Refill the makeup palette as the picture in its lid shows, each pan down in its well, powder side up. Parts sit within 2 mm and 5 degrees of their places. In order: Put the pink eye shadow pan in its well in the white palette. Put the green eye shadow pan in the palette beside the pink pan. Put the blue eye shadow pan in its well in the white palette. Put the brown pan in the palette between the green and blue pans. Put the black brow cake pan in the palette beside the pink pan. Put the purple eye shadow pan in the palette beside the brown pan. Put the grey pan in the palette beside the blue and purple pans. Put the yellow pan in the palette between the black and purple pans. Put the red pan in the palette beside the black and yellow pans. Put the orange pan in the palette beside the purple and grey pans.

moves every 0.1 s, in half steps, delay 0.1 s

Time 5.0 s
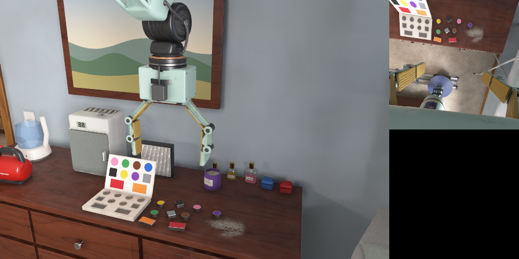C520 R484586436500600500595500468176e427445349

hold
R500500503
R498500507
R495504525500502500500
R492506546500504500500
R490508569500506500500
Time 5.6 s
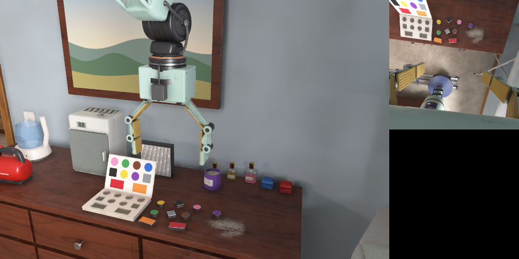C520 R484587439500600500595500467176e428447353

R489510583500506500500
R487510593500506500500
R485512597502508499500
R484512595503508500500
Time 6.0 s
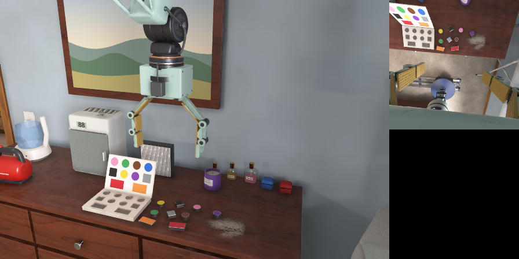C520 R481589457500600498593499463176e430454367

R484512595503506500500
R486512595503506500500
R486510595504508499500
R486510595506508500500
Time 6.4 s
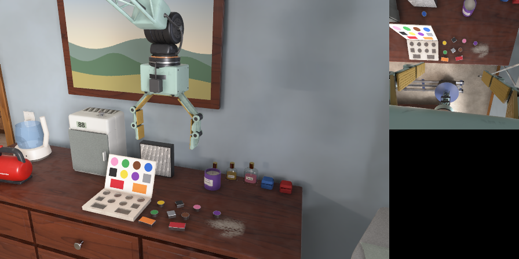C520 R478591475500600498591499458176e431461378

R485512594506506500500
R487512587504506499500
R488510573
R493506550504504499500
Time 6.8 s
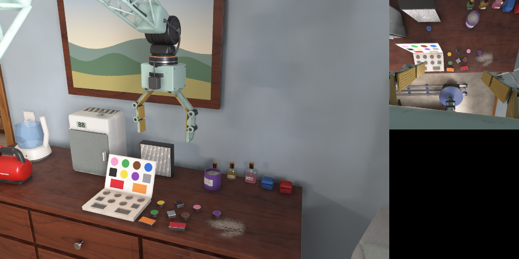C520 R475593495500600498589499454176e432472392

R498502528
R499500511
hold
R500500500
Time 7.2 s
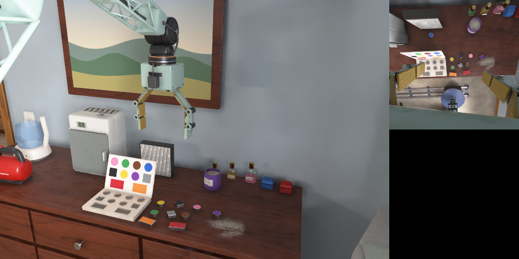C520 R474593502500600499588499452176e432476397

hold
R500500500500500500460
R502500499500500500460
R507500499500500500460
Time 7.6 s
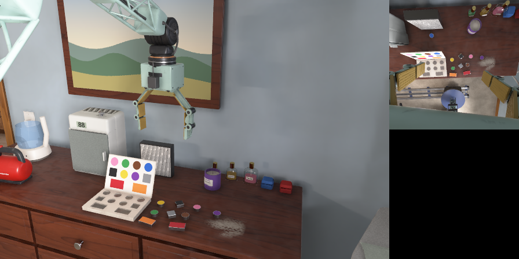C520 R474593502500600500588500452176e432476397

R520500496500498500460
R538502492500494500460
R555502485501492502460
R570504483501490502460
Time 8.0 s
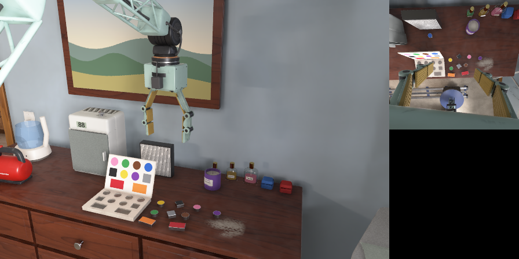C520 R480594501500600500589500455120e435477396

R578516481500490500460
R577536482500490500460
R571556485499490498460
R562576487500490497469
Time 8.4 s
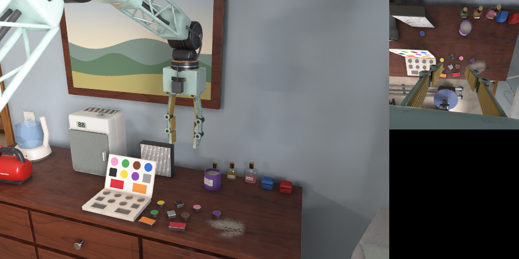C520 R494597497499600500592501461070e443480396

R542592491500490497500
R522600492500492497500
R509608498500494497500
R500612500
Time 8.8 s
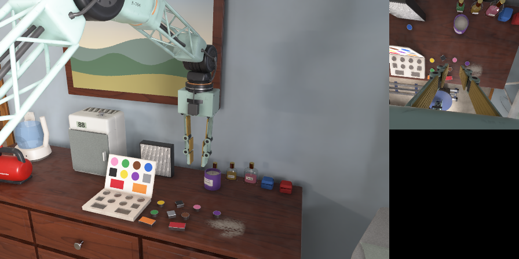C520 R503615495499600499594501467039e450487400

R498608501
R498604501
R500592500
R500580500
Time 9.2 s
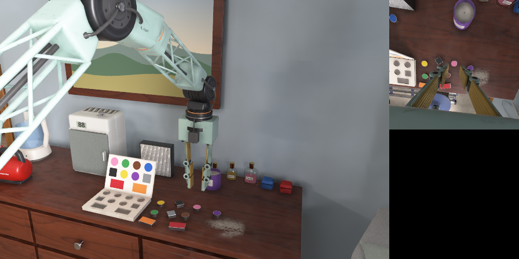C520 R504641495500600499595500468039e454498407

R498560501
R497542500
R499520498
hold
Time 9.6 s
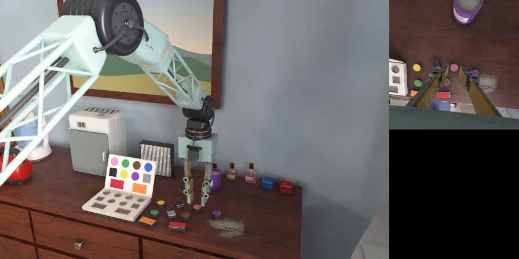C520 R503653495500600499595500468039e455503410

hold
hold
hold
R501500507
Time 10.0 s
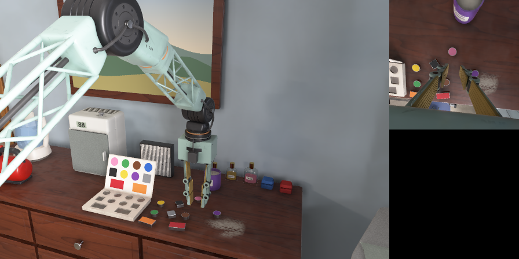C520 R504653495500600500595500468039e456502410

R500500513
R502502524
R503502531
R503502529
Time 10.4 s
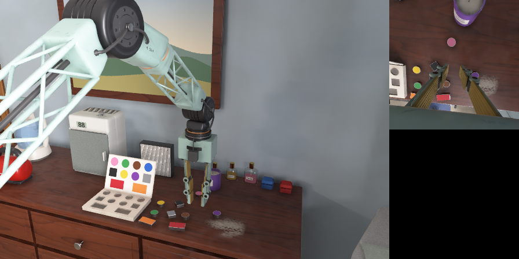C520 R504653498500600500595500468039e456504411

R503500519
hold
hold
hold
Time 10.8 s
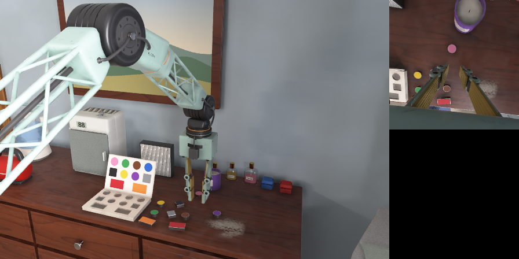C520 R504654502500600499595500468039e456508414

hold
R500500500
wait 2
R500500506
R502500514
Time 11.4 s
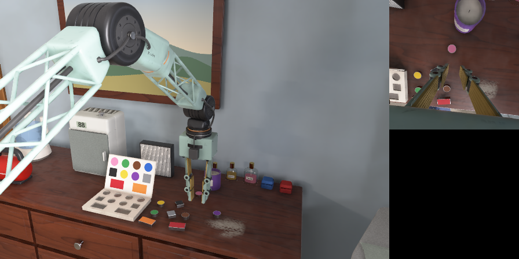C520 R504653502500600500595500468039e456508414

R503500534
R504502554
R505502564
R505502561
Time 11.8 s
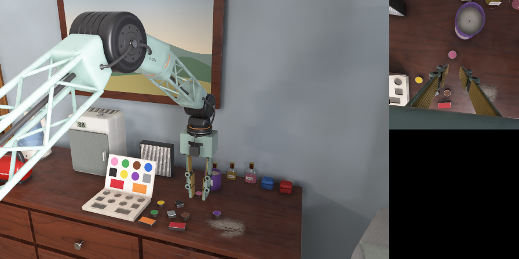C520 R505653510500600499595500468039e456517419

R502500546
R501502526
R501500510
hold
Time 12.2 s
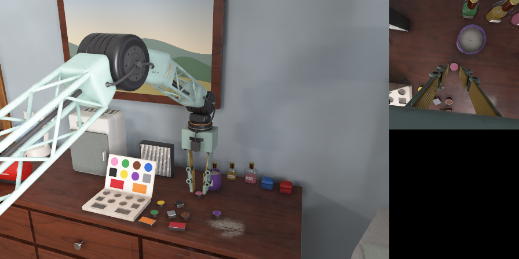C520 R505654518500600499595500468039e456523423

R500498500503500500500
hold
hold
hold
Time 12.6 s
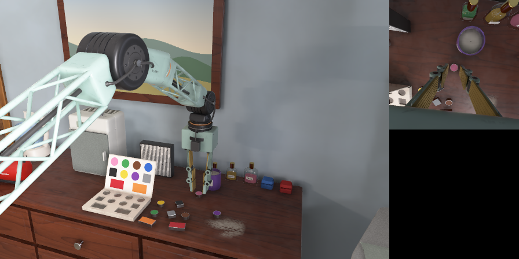C520 R506653518500600500595500468039e456522422

R501510502
R501518502
R501520502
R500512500500500500483
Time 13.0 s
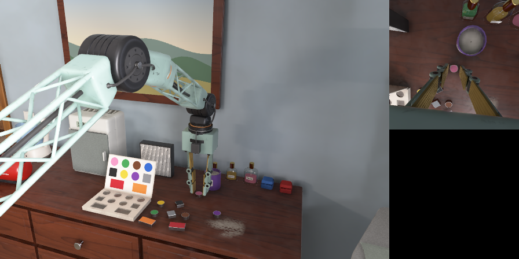C520 R506656519500600500595500468039e457524423

hold
R500504500
hold
hold
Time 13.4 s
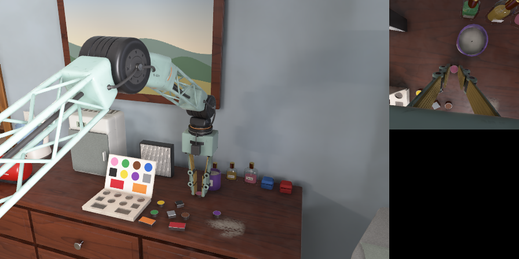C520 R506657519500600500595500468027e457524423

hold
R498500501500500500492
hold
hold
hold
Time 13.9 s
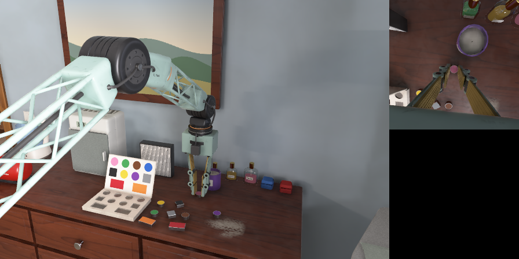C520 R506657519500600500595500468026e456524423

R502492499
R502484499
R498470494
R494464487
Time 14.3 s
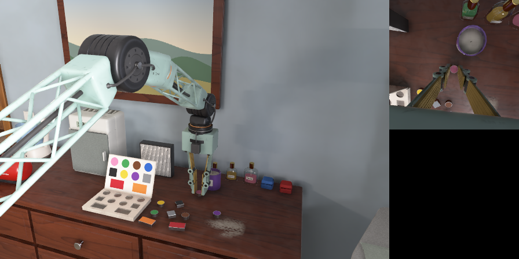C520 R506654518500600500595500468026e456522422

R487462466502500499500
R480468446500500497500
R467476423500500497500
R455486415500500497500
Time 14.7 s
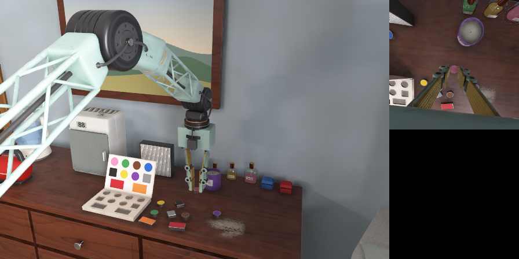C520 R502648510502600502595499468026e454511417

R435494426500500497500
R418498449499500498500
R403500478497500497500
R395500500497500497500
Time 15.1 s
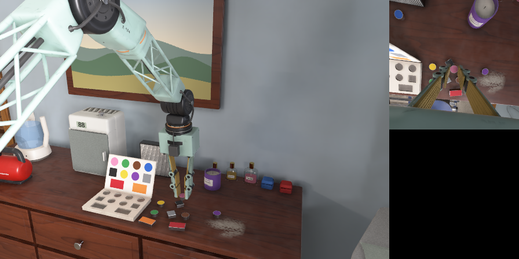C520 R485647496505600505595497468026e441490407

R394500514
R397502521499500498500
R399500526502498499500
R398500528503498497500
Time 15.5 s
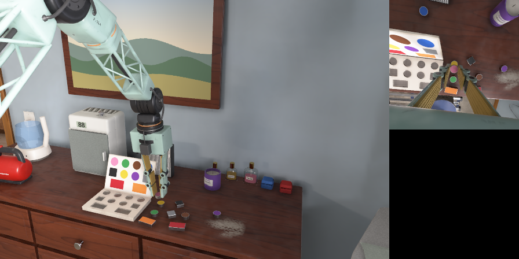C520 R463647500508600505595493468026e427487410

R397500530504500499500
R400502530504500499500
R400500530503500497500
R400500530503500497500
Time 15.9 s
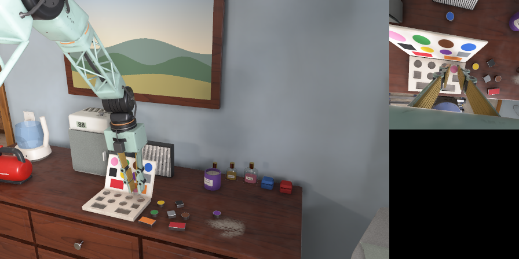C520 R444647506511599507594492468026e417486412

R401500531503500497500
R402502530
R415504527503500500500
R433508523504500499500
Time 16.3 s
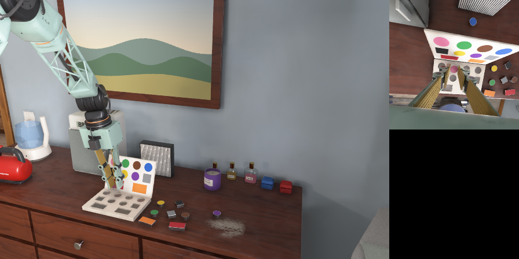C520 R421647513514599508594489468026e401488416

R458512515
R478512505
R493512501
R500510500
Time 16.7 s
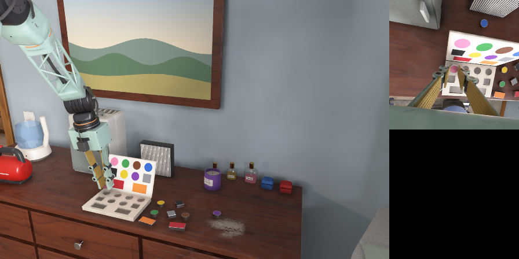C520 R415650515514598510594489468026e397489417

R501508502
R501506502
R500502500
hold
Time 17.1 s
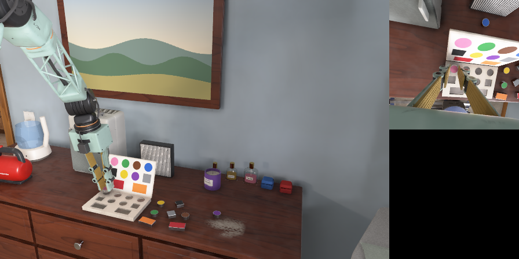C520 R415651515514599510594490468026e397490418

hold
R499506498
R499512498
R497512500
R496506498498500501500
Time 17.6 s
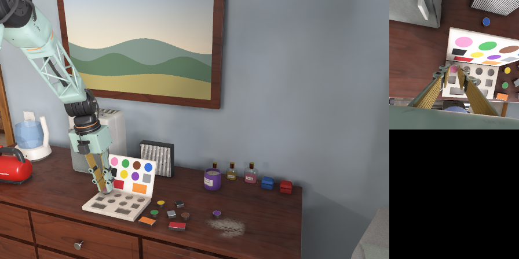C520 R415652515514599510594490468026e397491418

R499504498494500508500
R503504500489500515500
R507506505486500520500
R507506505488500520500
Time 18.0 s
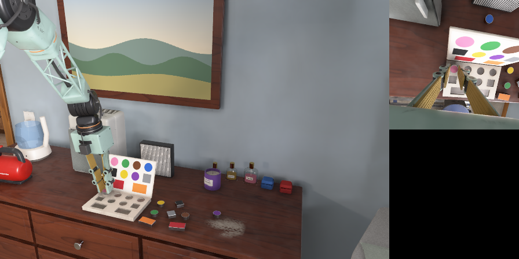C520 R414653515510599506594493468026e399493420

R504504502493500514500
hold
hold
hold
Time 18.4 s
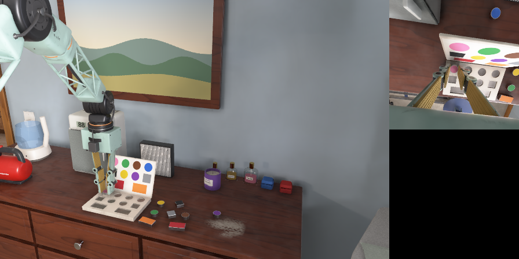C520 R415654515499600500595500468026e405497423

R500500500500500500510
hold
hold
hold
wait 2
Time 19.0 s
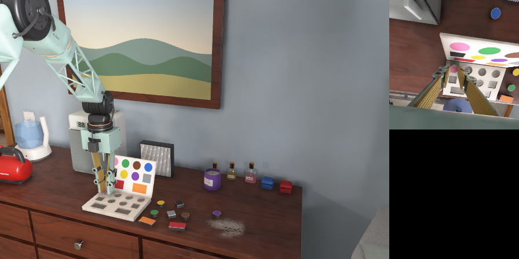C520 R415654515500600500595500468026e404497422

hold
hold
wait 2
R500496500
R500492500
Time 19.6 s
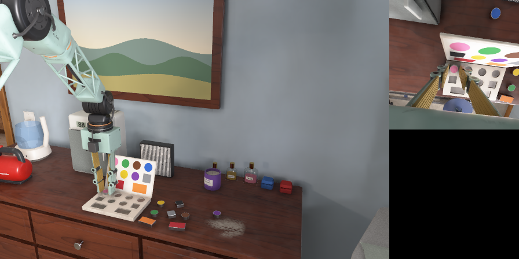C520 R415654515500600500595500468037e404497422

R504484499
R513482494500500500503
R530480483
R549484471
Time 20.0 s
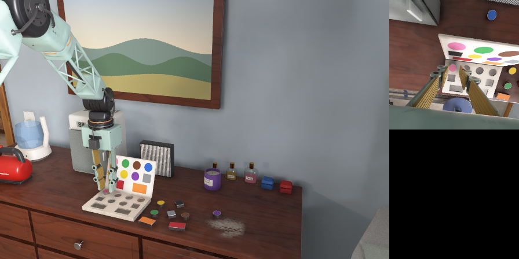C520 R418650514500600500595500468040e406494420

R567488462
R579494454
R586498450
R588500449
